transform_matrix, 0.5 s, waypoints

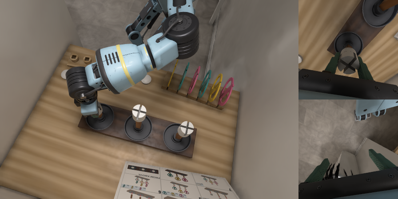R 255 -338 399, 0 0 -100, 0 100 0, 110. L 511 547 147, 1 0 -100, 24 97 0, 45. Base. Camera 464 832 834, -21 -32 -92, -91 41 7
right matrix: -1.000 0.001 0.000 0.255 0.001 1.000 0.000 -0.338 0.000 0.000 -1.000 0.399; gripper: 0.110
left matrix: -0.972 0.237 0.006 0.511 0.237 0.972 0.000 0.547 -0.006 0.001 -1.000 0.147; gripper: 0.045
base: 0.000 0.000 0.000

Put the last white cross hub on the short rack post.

left matrix: -0.972 0.236 0.005 0.510 0.236 0.972 0.001 0.547 -0.005 0.002 -1.000 0.146; gripper: 0.062
